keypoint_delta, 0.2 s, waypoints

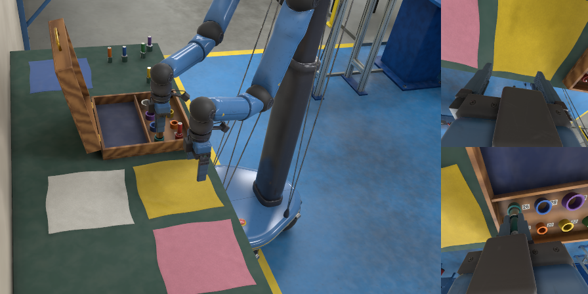R -100 1081 1379, 0 100 0, -34 0 94, 17. L 39 1031 1129, 0 100 0, -35 0 94, 94. Base. Camera 1162, 7 64 77, 99 -11 0

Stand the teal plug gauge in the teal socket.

R499500501499499504502500495 L500500501 B500500500
